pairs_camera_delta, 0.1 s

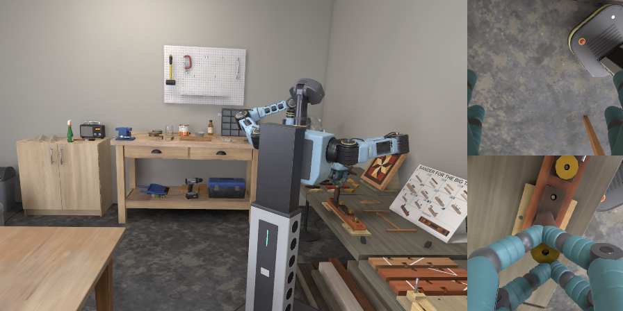R 578 157 1797, -4 98 21, -92 5 -40, 0, tips 19 -6 131, 19 3 130, -19 8 131, -19 0 128. L 338 -98 1968, -4 98 21, 15 22 -96, 112, tips 18 66 131, 19 -66 131, -19 -66 131, -19 66 131. Base. Camera 660, 4 -98 -21

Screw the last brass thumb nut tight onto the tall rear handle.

R: position x=+0 y=+1 z=+0 rotation rx=-1.6 ry=+38.6 rz=+8.3 thumb thumb_x=+0 thumb_y=+9 thumb_z=-4 index index_x=+0 index_y=-10 index_z=-5 middle middle_x=+0 middle_y=-12 middle_z=-6 ring ring_x=+0 ring_y=+7 ring_z=-3 | L: position x=-1 y=+0 z=+0 grip=-1 index index_x=+0 index_y=+0 index_z=+0 middle middle_x=+0 middle_y=+0 middle_z=+0 ring ring_x=+0 ring_y=+0 ring_z=+0 | base forward=+0 left=+0 turn_left=+0.0
